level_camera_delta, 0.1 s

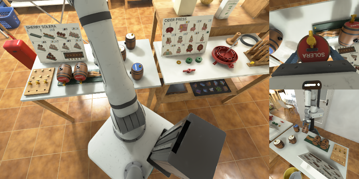R -202 645 557, -12 91 40, -99 -9 -8, 98. Base. Head -55 61. Camera 833, 0 87 49, 100 0 0

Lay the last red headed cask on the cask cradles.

R448526487517499497490 B500500500
